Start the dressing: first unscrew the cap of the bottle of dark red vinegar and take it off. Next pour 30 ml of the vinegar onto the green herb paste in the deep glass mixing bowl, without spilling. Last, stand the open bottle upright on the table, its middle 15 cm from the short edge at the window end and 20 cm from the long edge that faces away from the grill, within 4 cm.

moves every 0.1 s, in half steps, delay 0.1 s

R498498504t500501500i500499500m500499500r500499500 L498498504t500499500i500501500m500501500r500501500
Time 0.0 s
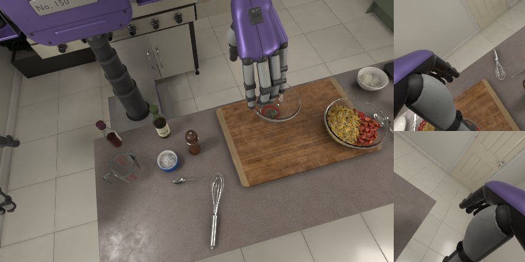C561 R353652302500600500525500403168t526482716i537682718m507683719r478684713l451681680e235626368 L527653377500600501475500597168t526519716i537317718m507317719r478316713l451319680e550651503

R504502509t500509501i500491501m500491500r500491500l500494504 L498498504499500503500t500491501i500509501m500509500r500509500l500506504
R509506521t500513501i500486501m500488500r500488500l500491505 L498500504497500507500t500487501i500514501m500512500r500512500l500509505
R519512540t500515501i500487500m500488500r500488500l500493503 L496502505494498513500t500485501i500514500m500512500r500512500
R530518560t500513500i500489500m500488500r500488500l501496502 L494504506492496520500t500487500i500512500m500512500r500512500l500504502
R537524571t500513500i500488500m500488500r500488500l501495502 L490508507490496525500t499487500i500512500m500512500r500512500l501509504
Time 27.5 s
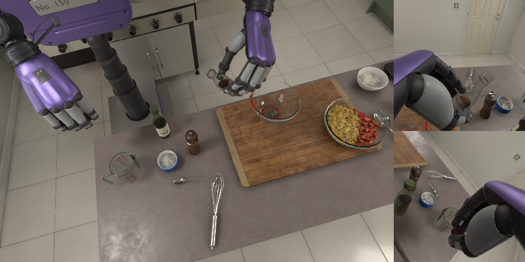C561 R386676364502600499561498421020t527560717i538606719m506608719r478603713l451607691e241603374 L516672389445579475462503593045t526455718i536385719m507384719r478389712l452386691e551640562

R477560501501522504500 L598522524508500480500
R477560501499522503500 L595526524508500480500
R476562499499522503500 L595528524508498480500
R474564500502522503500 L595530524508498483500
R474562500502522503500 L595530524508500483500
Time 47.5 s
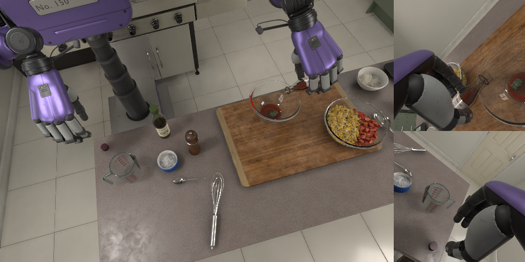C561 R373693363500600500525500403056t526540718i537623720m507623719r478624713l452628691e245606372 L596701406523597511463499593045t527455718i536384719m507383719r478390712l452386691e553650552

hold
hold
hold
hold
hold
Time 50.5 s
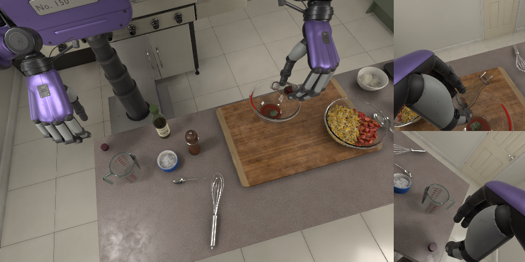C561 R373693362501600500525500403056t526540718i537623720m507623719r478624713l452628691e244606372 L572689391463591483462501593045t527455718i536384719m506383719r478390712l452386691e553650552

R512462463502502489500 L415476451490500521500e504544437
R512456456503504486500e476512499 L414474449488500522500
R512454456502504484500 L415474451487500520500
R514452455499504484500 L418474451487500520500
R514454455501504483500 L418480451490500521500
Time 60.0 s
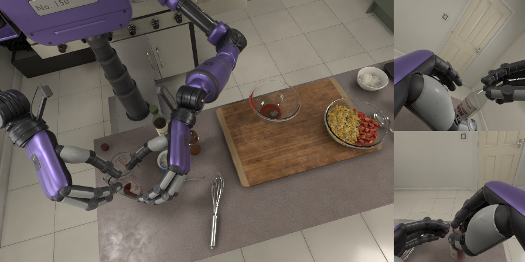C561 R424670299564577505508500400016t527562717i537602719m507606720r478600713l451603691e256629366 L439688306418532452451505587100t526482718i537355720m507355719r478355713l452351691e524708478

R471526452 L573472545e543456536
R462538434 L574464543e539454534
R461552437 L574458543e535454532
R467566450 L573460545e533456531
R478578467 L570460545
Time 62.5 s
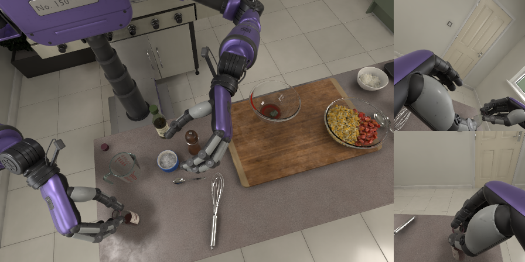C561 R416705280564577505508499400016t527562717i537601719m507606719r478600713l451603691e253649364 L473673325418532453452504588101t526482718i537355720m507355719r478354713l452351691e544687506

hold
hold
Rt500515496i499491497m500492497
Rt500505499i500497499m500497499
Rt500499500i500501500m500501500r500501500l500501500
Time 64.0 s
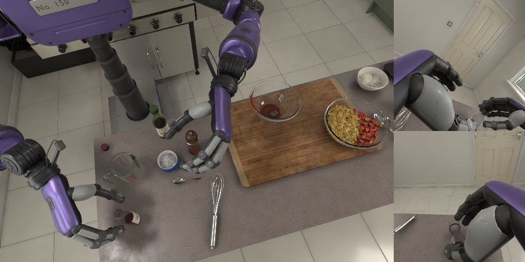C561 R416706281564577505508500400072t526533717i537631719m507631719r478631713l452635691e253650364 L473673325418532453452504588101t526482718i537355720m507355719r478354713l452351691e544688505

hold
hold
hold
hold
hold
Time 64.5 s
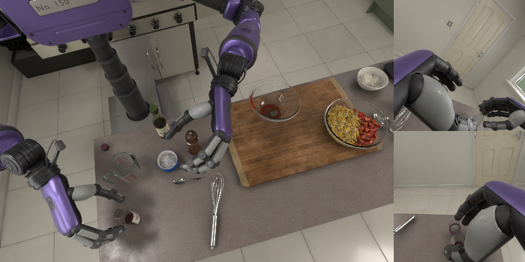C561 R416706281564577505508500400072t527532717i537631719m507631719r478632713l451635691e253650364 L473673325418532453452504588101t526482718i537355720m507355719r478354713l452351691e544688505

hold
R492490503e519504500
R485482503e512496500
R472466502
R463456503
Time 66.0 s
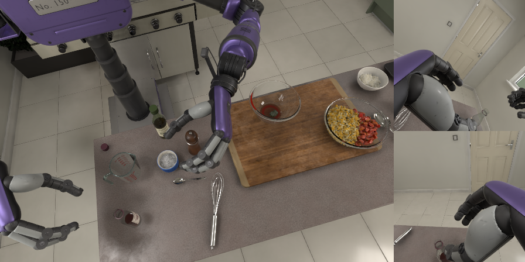C561 R395671279564577505508500400072t527533717i537631719m507631719r478632713l451635691e235633367 L473673325417532453452504588101t526482718i537355720m507355719r478354713l452351691e544687505

hold
hold
hold
hold
hold
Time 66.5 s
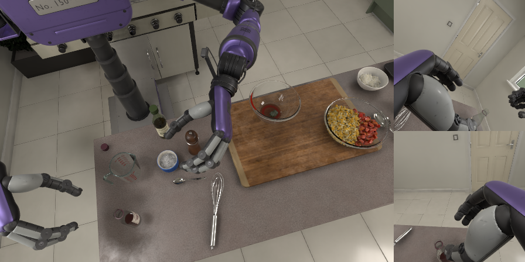C561 R395671279564577505508500400072t527533717i537631719m507631719r478632713l451635691e235633367 L473673325418532453452504588101t526482718i537355720m507355719r478354713l452351691e544687506

hold
hold
hold
hold
hold
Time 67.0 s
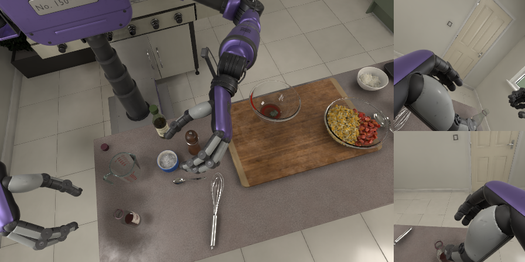C561 R395671279564577505508500400072t527533717i537631719m507631719r478632713l451635691e235633367 L473673325418532453452504588101t526482718i537355720m507355719r478354713l452351691e544687506

hold
hold
hold
hold
hold
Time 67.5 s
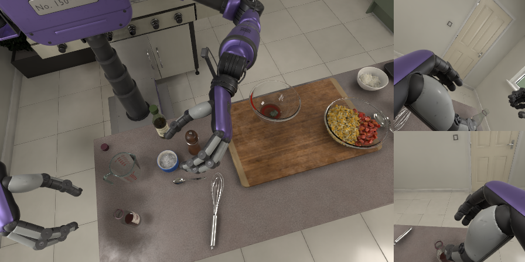C561 R395671279564577505508500400072t527533717i537631719m507631719r478632713l451635691e235633367 L473673325418532453452504588101t526482718i537355720m507355719r478354713l452351691e544687506

done
